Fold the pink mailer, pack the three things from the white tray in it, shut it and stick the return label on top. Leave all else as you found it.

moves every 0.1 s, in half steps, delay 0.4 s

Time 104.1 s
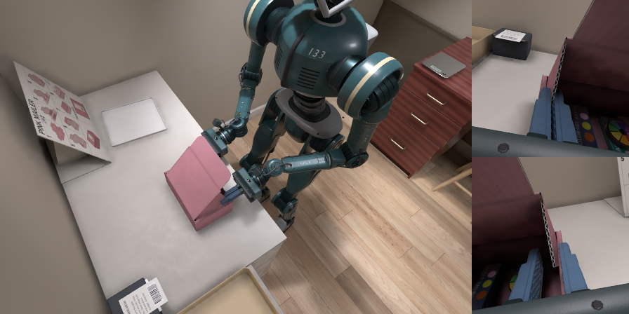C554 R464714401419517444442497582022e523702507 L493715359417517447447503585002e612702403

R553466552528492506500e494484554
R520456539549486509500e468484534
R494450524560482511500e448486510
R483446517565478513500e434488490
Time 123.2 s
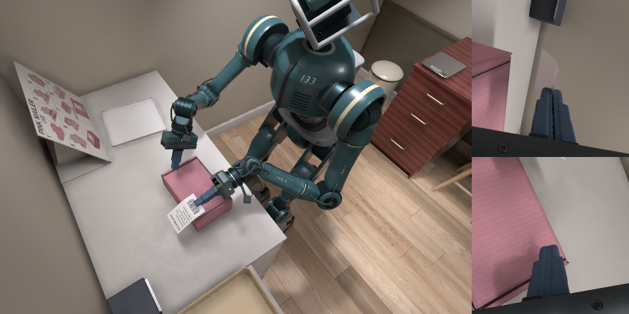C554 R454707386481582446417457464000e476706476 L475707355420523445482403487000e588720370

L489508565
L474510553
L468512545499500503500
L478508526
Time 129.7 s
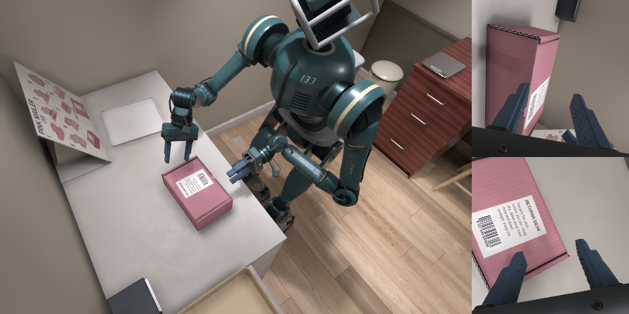C554 R456700389486585449416463461060e474703474 L501715382421524444480403486050e606722374

done
